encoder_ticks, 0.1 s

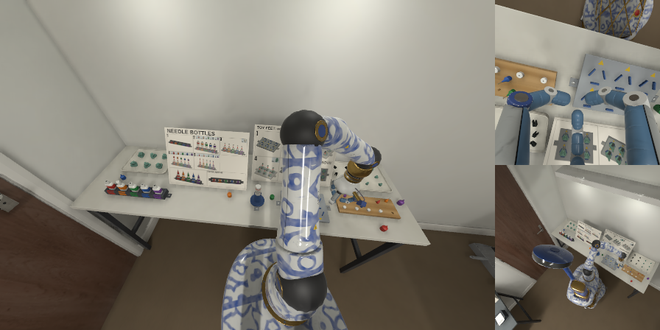R joints 2 39 -64 114 43 57 -143, 315 -318 883, -1 2 -100, 57 82 1, 24, tips 0 -20 132, 18 10 133, -17 10 132. Torso joints 483. Base. Camera 18 135 1508, 67 -14 -73, -20 -98 0
2072,2491,1319,3342,2534,2691,421,24,0,-20,132,18,10,133,-17,10,132,483,0,0,2048

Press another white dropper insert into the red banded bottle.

2193,2538,1364,3263,2551,2710,359,24,0,-20,132,18,10,133,-17,10,132,483,0,0,2048
